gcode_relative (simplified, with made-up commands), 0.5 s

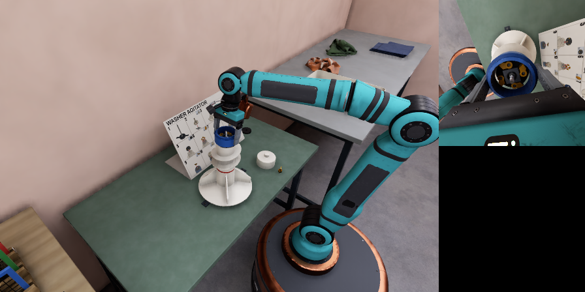R 477 106 292, 2 14 -99, 99 -13 0, 91. Base. Camera 28 799 921, 44 -63 -64, -82 -57 0

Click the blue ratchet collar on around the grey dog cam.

G91 G1 X-0.3 Y-0.4 Z-21.0 A0.0 B0.0 C0.0 S80.7
